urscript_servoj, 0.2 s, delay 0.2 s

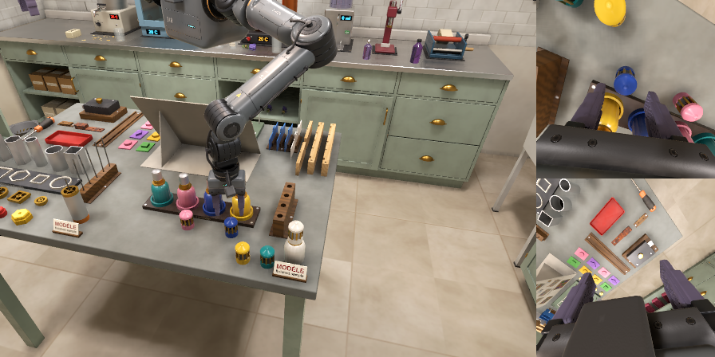R joints -12 137 12 102 -73 43 119, 425 -459 493, 0 0 -100, 0 -100 0, 94. L joints 37 85 -66 102 -62 -10 -29, 325 515 94, 0 0 -100, 73 -68 0, 56. Torso joints 755. Base. Camera 768 1131 751, -56 -58 -59, -72 69 0
servoj([-0.2157, 2.3862, 0.2138, 1.7730, -1.2807, 0.7515, 2.0717]) # right
rq_move(0) # right
servoj([0.6379, 1.4824, -1.1589, 1.7849, -1.0752, -0.1727, -0.5095]) # left
rq_move(103) # left
set_torso([0.755])
set_base([0.000, 0.000, 0.0000])

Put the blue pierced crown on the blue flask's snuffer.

servoj([0.6270, 1.4720, -1.1658, 1.7722, -1.0558, -0.1825, -0.5150]) # left
set_base([0.000, 0.000, 0.0001])
